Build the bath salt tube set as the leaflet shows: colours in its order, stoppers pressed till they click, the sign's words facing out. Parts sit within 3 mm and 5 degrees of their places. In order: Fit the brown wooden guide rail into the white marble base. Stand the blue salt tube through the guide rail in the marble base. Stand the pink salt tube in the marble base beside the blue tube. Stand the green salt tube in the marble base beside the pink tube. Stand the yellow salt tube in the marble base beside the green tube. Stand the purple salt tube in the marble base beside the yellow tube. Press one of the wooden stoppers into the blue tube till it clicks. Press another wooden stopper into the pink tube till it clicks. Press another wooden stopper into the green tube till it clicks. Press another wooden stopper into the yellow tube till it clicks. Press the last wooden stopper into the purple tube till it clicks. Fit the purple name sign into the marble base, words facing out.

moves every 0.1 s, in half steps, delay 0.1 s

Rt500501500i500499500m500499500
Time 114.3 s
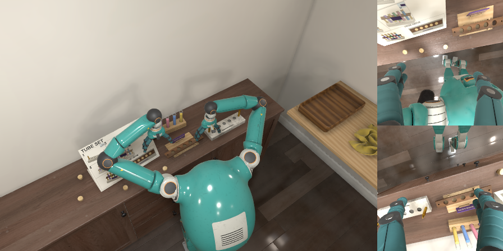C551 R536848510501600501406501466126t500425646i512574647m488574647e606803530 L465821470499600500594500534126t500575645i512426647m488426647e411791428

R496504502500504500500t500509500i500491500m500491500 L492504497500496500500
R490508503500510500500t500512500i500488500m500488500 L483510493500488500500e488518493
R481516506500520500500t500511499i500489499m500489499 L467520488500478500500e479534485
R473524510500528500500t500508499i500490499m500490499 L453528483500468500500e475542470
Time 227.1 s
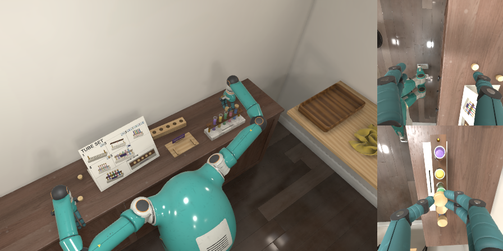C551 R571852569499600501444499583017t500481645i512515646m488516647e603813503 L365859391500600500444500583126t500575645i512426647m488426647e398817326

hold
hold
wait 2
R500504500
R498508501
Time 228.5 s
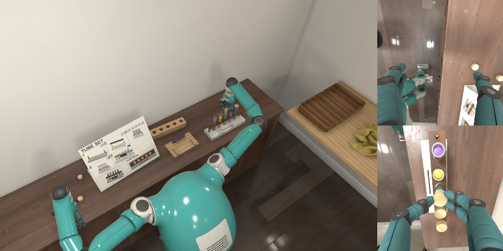C551 R571857569499600501444499583018t500481645i512515646m488516647e603813503 L365859391500600500444500583126t500575645i512426647m488426647e398817326

R500510500
R500510500
R500508500
R500508500
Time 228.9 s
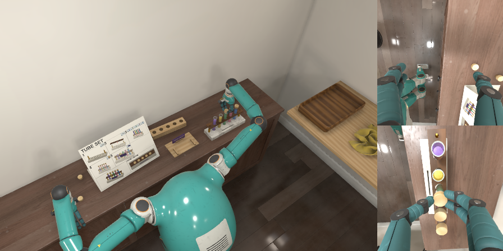C551 R571859569499600501444499583018t500481645i512515646m488516647e604813502 L365859391500600500444500583126t500575645i512426647m488426647e398817326

R500510500
R500510500
R500510500t500522491m500482493
R500514500t500524488i500482492m500479491
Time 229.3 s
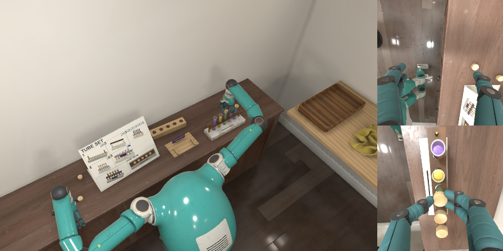C551 R571860569499600501444498583017t500481645i512515646m488516647e604813502 L365859391500600500444500583126t500575645i512426647m488426647e398817326

R500518500t500527486i500480491m500477490
R501522502t500528486i500479491m500476489
R501524502
R501526502
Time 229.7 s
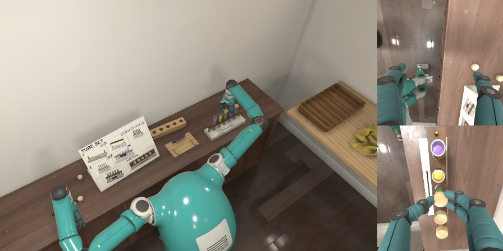C551 R571860569499600502444497583017t500482644i512515646m488516647e604813502 L365859391500600500444500583126t500575645i512426647m488426647e398817326

R500502503
hold
R500502503500500500500
hold
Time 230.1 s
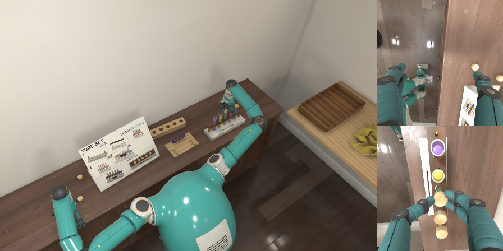C551 R571860569499600501444498583017t500482644i512516646m488516647e604813502 L365859391500600500444500583126t500575645i512426647m488426647e398817326

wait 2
R500500500t500514495i500489496m500487496
Rt500500501i500499500m500499500
Rt500499500i500501500m500501500
R500500500t500498500i500503500m500503500
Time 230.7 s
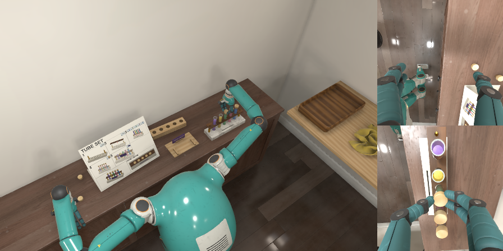C551 R571860569499600502444498583019t500480645i512516646m488516647e604813502 L365859391500600500444500583126t500575645i512426647m488426647e398817326

Rt500497499i500504499m500503499
Rt500493500i500509500m500510500
Rt500492500i500509500m500509499
Rt500495501m500506500
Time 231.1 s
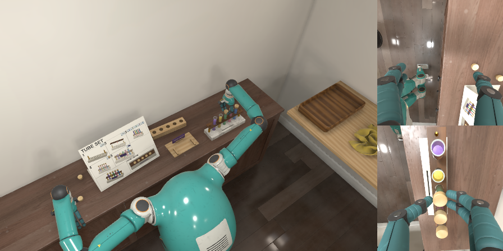C551 R571860569499600502444498583028t500476645i512521646m488521647e604813502 L365859391500600500444500583126t500575645i512426647m488426647e398817326

R500498500t500499500i500502500 L500502503t500496500i500504500m500504500
R500486500 L496504511t500488500i500512500m500512500
R499472498t500501500 L492508525t500488500i500512500m500512500
R500456484 L484516547502500499500t500490500i500511500m500511500
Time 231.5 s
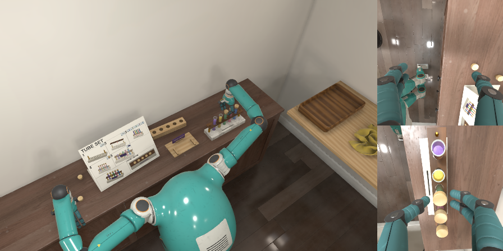C551 R571859569499600502444498583038t500472645i512527646m488527647e604813502 L365859392500600500444500583121t500570646i512432647m488432647e397817327

R500446466 L480522566t500493500i500511500m500511500
R502452436499500498500 L474528581502500499500t500495500i500511500m500511500
R501468411 L473532590502500499500t500495500i500511500m500511500
R501478401497500500500 L473532593502500499500t500494500i500511500m500511500
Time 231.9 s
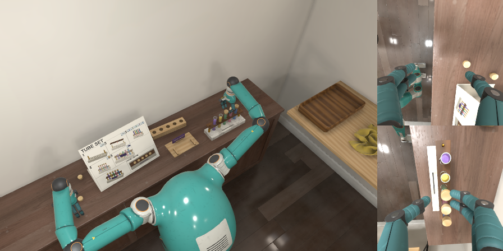C551 R571849562500600502444498583038t500472645i512527646m488527647e606809497 L361863405501600501444500583095t500558646i512446647m488446647e389815337

R501480398 L471530594502500499500t500492500i500511500m500511500
R500482406e525480427 L471530594502500499500t500491500i500511500m500511500
R500484419497500500500 L471530594502500499500t500491500i500512500m500512500
R503488441 L473532593502500499500t500491500i500512500m500512500
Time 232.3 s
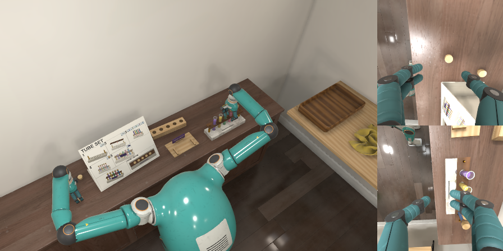C551 R571844540500600501444499583038t500472645i512527646m488527647e613802480 L354870425503600501444501583073t500550646i512460647m488460647e377815354

R501492460 L471532594504500499500t500491500i500505500m500505500e474508584
R500498482 L472532591t500492500i500504500m500504500e479508588
R501500494 L473528593503500500500t500489500e483512592
L475528586502500499500t500492498i500509498m500509498
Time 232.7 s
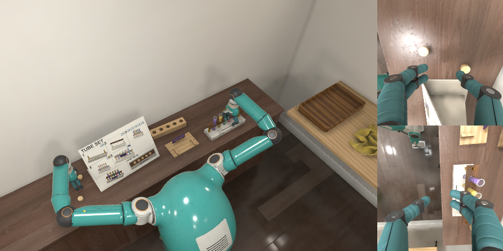C551 R571842531500600500444500583038t500472645i512527646m488527647e615801472 L348877445505600503444500583053t500539646i512469647m488469647e371818374

L478524573t500497500i500501500m500501500
L484520552t500493499i500504499m500504499
L490512535503500500500t500498500i500497500m500497500
L496504517t500499500i500498500m500498500
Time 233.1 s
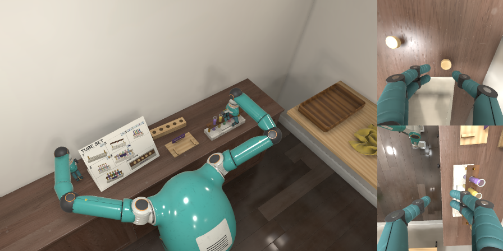C551 R571843531500600500444500583038t500472645i512527646m488527647e615801472 L344882461506600503444501583041t500531645i512473646m488473646e369822391

hold
L500500500
hold
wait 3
L497510503
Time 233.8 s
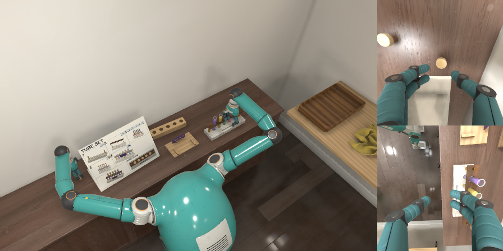C551 R571843531500600500444500583038t500472645i512527646m488527647e615801472 L343883463506600504444500583041t500530645i512472646m488472646e369822393

L495522504
L495532504
L495536504
L497534503
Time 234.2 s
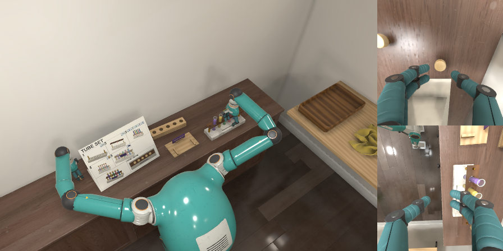C551 R571843531500600500444500583038t500472645i512527646m488527647e615801472 L342887464506600504444500583041t500530645i512472646m488472646e369824394

L498532501t500496500i500504500m500504500
L500528500t500495500
L500524500t500495500i500504500m500504500
L500514500t500495500i500504500m500504500
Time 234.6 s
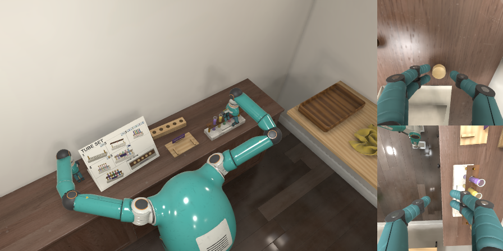C551 R571843531500600500444500583038t500472645i512527646m488527647e615801472 L342894464506600504444500583036t500527645i512474646m488474646e369827394

Lt500495500i500504500m500504500
Lt500495500i500504500m500504500
Lt500495500i500504500m500504500
Lt500495500i500504500m500504500
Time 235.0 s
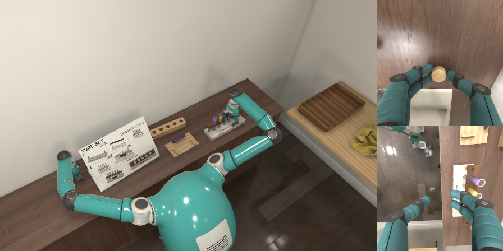C551 R571843531500600500444500583038t500472645i512527646m488527647e615801472 L342896464506600504444500583025t500521645i512479646m488479646e369827394

Lt500501500i500504500m500499500
Lt500495498i500503499m500503499
Lt500483493i500511496m500512496
Lt500478490i500515494m500516494
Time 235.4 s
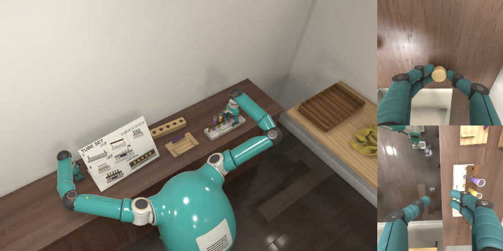C551 R571843531500600500444500583038t500472645i512527646m488527647e615801472 L342896464506600504444500583022t500520646i512481647m488480646e369827394

Lt500480491m500516494
L500498500m500517494
L500486500
L503468497
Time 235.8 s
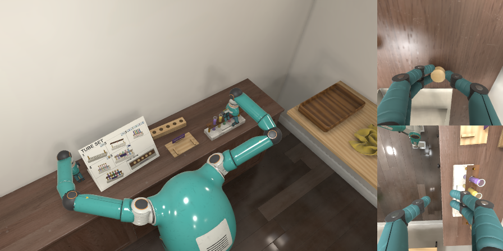C551 R571843531500600500444500583038t500472645i512527646m488527647e615801472 L342896464506600504444500583018t500516644i512482646m488480646e369827394

L510444484
L521426469
R500500500 L533418452
L541418440t500480491i500516494m500518493
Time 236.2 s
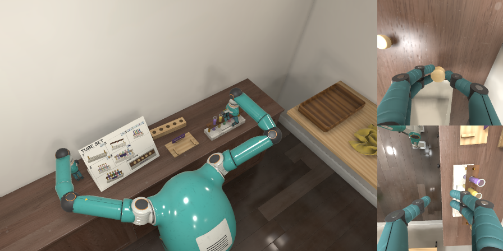C551 R571843531500600500444500583038t500472645i512527646m488527647e615801472 L344885461506600504444499583018t500516644i512482646m488480646e369823389

L544420435t500478489i500518493m500520492
L544420435t500475487i500520492m500522491
L543420436t500474486i500521491m500523490
L544418437m500523491
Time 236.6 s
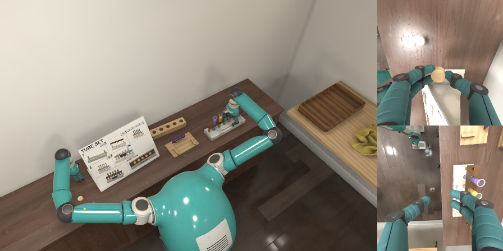C551 R571843531500600500444500583038t500472645i512527646m488527647e615801473 L353867448505600505444499583018t500516644i512483646m488480646e371816374

L541424440t500474487
L536432447
L526450460
L518468475499502498500
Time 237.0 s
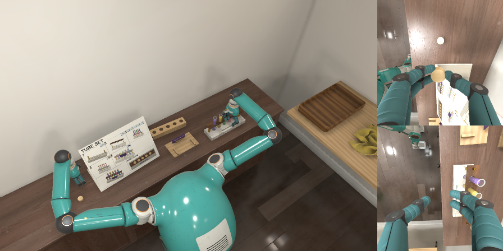C551 R571843531500600500444500583038t500472645i512527646m488527647e615801473 L362851435505600505444499583018t500516644i512483646m488480646e375813362

L508484488t500477489i500519493m500522492
Lt500482493i500514495m500517494
L500500500
Lt500482492
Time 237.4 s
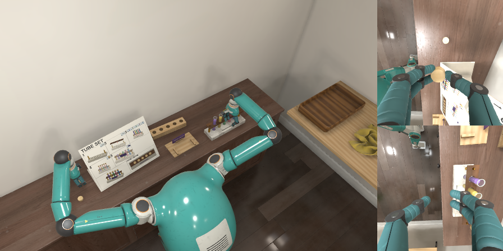C551 R571843531500600500444500583038t500472645i512527646m488527647e615801473 L364846431505600504444499583018t500517645i512483646m488481646e376813360

hold
B500498499
B501494497
B501489495
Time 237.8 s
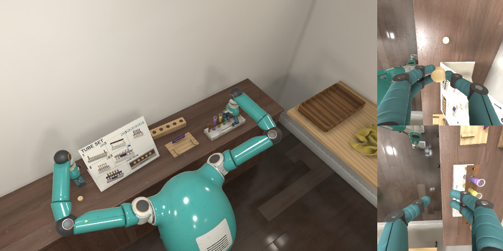C551 R571843531500600500444500583038t500472645i512527646m488527647e615801473 L365846431506600504445500583018t500517645i512483646m488481646e376813360

B501484492
B502480490
B502476489
B502473487
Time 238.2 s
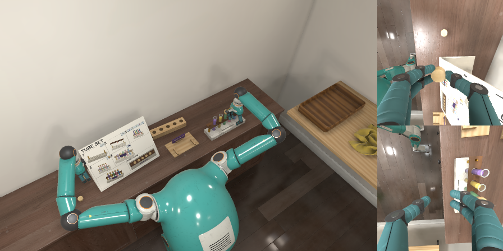C551 R579843534500600500446500584038t500472645i512527646m488527647e621801474 L370846439506600504446500584018t500517645i512483646m488481646e380813367

B503470485
B503467484
B503465483
B503464482
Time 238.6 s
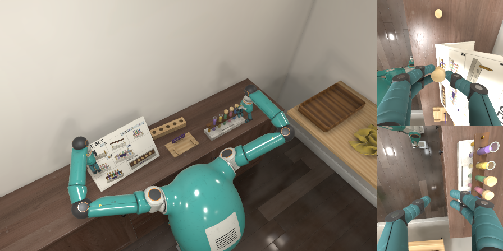C551 R595843539500600500450500587038t500472645i512527646m488527647e635801477 L382846453506600504450500587018t500517645i512483646m488481646e389813381

B503463482
B503463482
B503463482
B503463482
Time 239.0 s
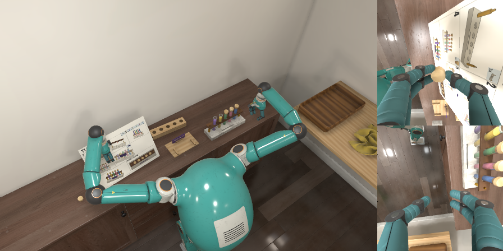C551 R615843544500600500455500589038t500472645i512527646m488527647e651801480 L398846470506600503455500589018t500517645i512483646m488481646e401813398

B503464483
B503466483
B503468484
B502471486
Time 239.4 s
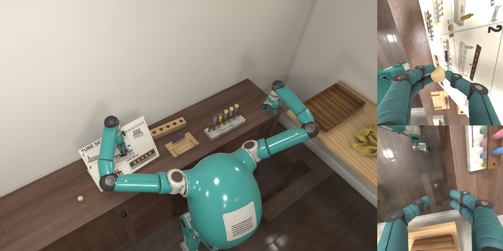C551 R635843548500600500459500591038t500472645i512527646m488527647e668801483 L414846485506600503460500592018t500517645i512483646m488481646e413813413

B502475488
B502478489
B502482491
B501486493
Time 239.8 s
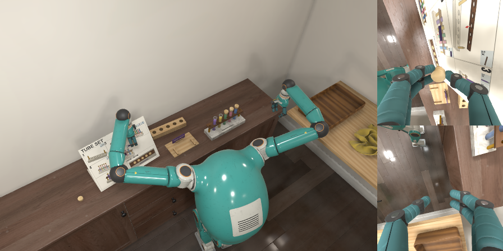C551 R650843550500600500463500593038t500472645i512527646m488527647e680801483 L427846496506600503463500593018t500517645i512483646m488481646e423813424

B501491496
B500496498
hold
hold
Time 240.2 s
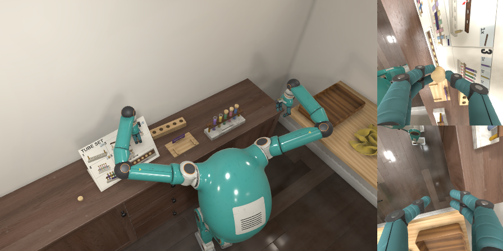C551 R655843551500600500464500593038t500472645i512527646m488527647e684801484 L432846500506600503465500594018t500517645i512483646m488481646e427813428

hold
hold
hold
hold
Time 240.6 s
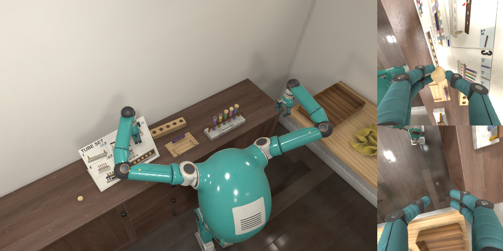C551 R655843550500600500464500593038t500472645i512527646m488527647e684801484 L431846500506600503465500594018t500517645i512483646m488481646e426813428

L502500501
L518500509
L541502519500498500500
L567504534500496500500
L589504545500496500500
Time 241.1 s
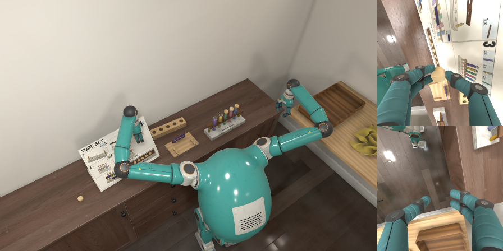C551 R655843550500600500464500593038t500472645i512527646m488527647e684801484 L435847502506600503464500593018t500517645i512483646m488481646e426812430

L604506552498496499500
L613506553498494499500
L616506556500494500500e515486587
L614506554500494500500t500480491i500515494m500518493e522482590
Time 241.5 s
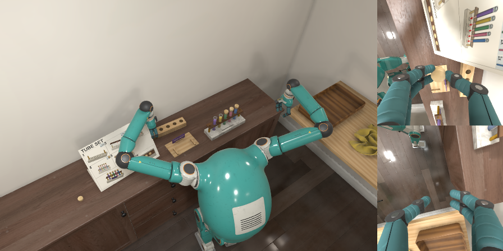C551 R655843550500600500464500593038t500472645i512527646m488527647e684801484 L457848512506600502461500592018t500517645i512483646m488481646e427812445

L614504554500494497500
L616506556500494497500t500481492i500514495
L613506556501494498500t500482492m500517494
L614506554500494500500
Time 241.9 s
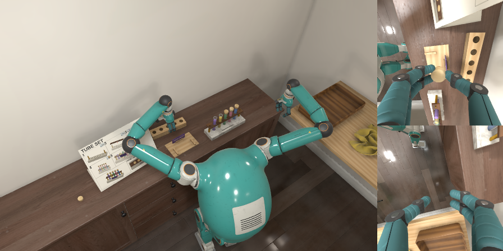C551 R655843550500600500464500593038t500472645i512527646m488527647e684800484 L482849524507600502457501590018t500517645i512483646m488481646e433808466

L616506556e567484594
L616506556501496498500e575484587
L613506553501494498500t500480491i500515494m500518493e579490581
L613506553500494497500t500478489i500517493m500520491e587494577
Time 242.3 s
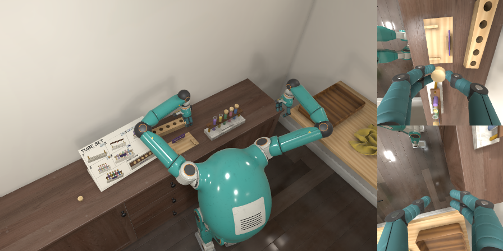C551 R655843551500600500464500593038t500472645i512527646m488527647e684800484 L507850536506600502453501589018t500517645i512483646m488481646e447806486

L614506554501494498500t500475488i500519492m500523491
L614508554500494500500t500478489i500517493m500520492
L614506554500494500500t500475488i500519492m500522491
L613506553501494498500t500474487i500520492m500523490
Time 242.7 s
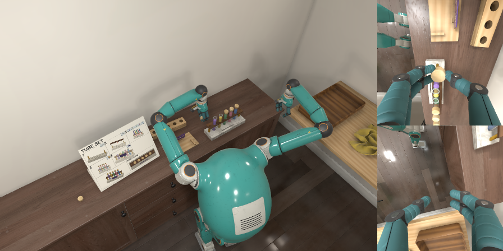C551 R655843550500600500464500593038t500472645i512527646m488527647e684801484 L531852548507600502449502586018t500517645i512483646m488481646e469805502

L608506550501496498500
L598506547501496498500
L578504537501496498500
L552502524
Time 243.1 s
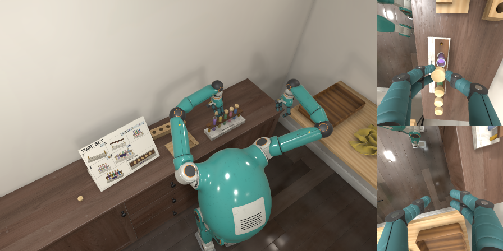C551 R655843550500600500464500593038t500472645i512527646m488527647e684801484 L555853559507600502446502584018t500517645i512483646m488481646e494806511

L523502513
Lt500479491i500516494m500519493
Lt500482492i500513495m500517494
hold
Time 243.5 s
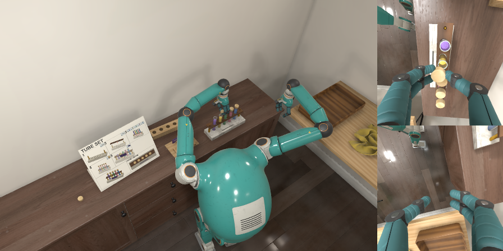C551 R655843550500600500464500593038t500472645i512527646m488527647e684801484 L562854562507600502445502584018t500517645i512483646m488481646e502807512

hold
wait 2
L499502502
L496506502
L495508504499500502500
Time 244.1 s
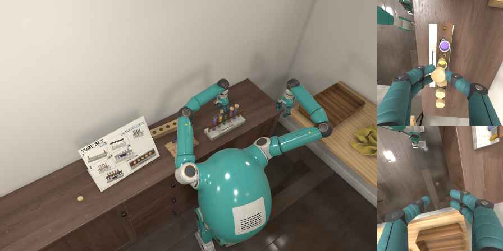C551 R655843550500600500464500593038t500472645i512527646m488527647e684801484 L562854562508600503446502584018t500517645i512483646m488481646e502807512

L495508504
L495510504
L493510502
L496510502502500501500
